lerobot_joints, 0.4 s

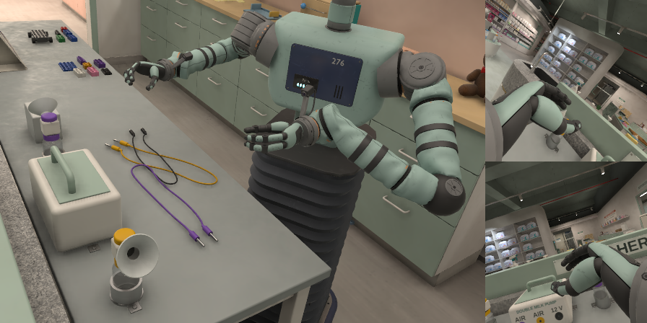R joints -59 33 37 140 51 1 68, 250 -450 256, 87 40 -27, 48 -79 37, 33, tips 13 17 105, 18 62 106, 3 63 105. L joints 48 34 -55 131 140 80 -53, 446 -35 313, 45 -89 -8, -89 -44 -6, 33, tips 13 -17 105, 18 -62 106, 4 -63 105. Torso joints 315. Base. Camera 1175 250 708, -80 -32 -51, -43 90 11
{"right_j1.pos": -59.2, "right_j2.pos": 32.8, "right_j3.pos": 37.1, "right_j4.pos": 140.4, "right_j5.pos": 50.9, "right_j6.pos": 1.2, "right_j7.pos": 67.5, "right_grip.pos": 42, "right_thumb_x.pos": 12.7, "right_thumb_y.pos": 16.8, "right_thumb_z.pos": 104.6, "right_index_x.pos": 17.7, "right_index_y.pos": 62.4, "right_index_z.pos": 105.6, "right_middle_x.pos": 3.5, "right_middle_y.pos": 63.4, "right_middle_z.pos": 105.4, "left_j1.pos": 48.1, "left_j2.pos": 33.6, "left_j3.pos": -55.4, "left_j4.pos": 131.0, "left_j5.pos": 140.2, "left_j6.pos": 80.4, "left_j7.pos": -52.5, "left_grip.pos": 41, "left_thumb_x.pos": 12.8, "left_thumb_y.pos": -16.8, "left_thumb_z.pos": 104.7, "left_index_x.pos": 17.7, "left_index_y.pos": -62.4, "left_index_z.pos": 105.6, "left_middle_x.pos": 3.5, "left_middle_y.pos": -63.1, "left_middle_z.pos": 105.4, "t1.pos": 315.3, "forward.pos": 0.0, "left.pos": 0.0, "turn_left.pos": 0.0}

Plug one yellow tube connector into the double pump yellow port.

{"right_j1.pos": -59.3, "right_j2.pos": 32.7, "right_j3.pos": 37.3, "right_j4.pos": 140.6, "right_j5.pos": 51.0, "right_j6.pos": 1.0, "right_j7.pos": 67.6, "right_grip.pos": 24, "right_thumb_x.pos": 13.6, "right_thumb_y.pos": 29.2, "right_thumb_z.pos": 102.9, "right_index_x.pos": 17.8, "right_index_y.pos": 52.7, "right_index_z.pos": 104.3, "right_middle_x.pos": 3.5, "right_middle_y.pos": 58.9, "right_middle_z.pos": 104.4, "left_j1.pos": 48.3, "left_j2.pos": 33.7, "left_j3.pos": -55.3, "left_j4.pos": 131.2, "left_j5.pos": 140.4, "left_j6.pos": 80.6, "left_j7.pos": -52.6, "left_grip.pos": 0, "left_thumb_x.pos": 15.7, "left_thumb_y.pos": -47.9, "left_thumb_z.pos": 93.5, "left_index_x.pos": 16.7, "left_index_y.pos": -38.8, "left_index_z.pos": 98.3, "left_middle_x.pos": 3.5, "left_middle_y.pos": -50.5, "left_middle_z.pos": 101.4, "t1.pos": 315.3, "forward.pos": 0.0, "left.pos": 0.0, "turn_left.pos": 0.0}
